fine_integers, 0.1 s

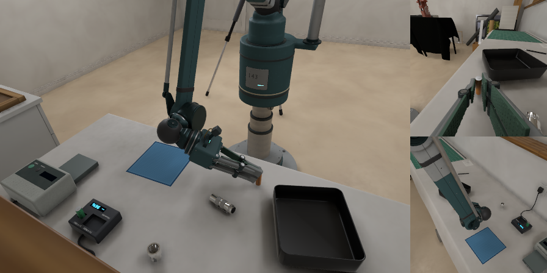R 788 235 64, -24 87 -43, 97 26 0, 17. Camera 1394 439 687, -68 -43 -60, -49 87 -6
78774,23528,6450,-12867,-16747,-8119,1679

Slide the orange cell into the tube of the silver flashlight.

78774,23531,7989,-12851,-16739,-8136,0
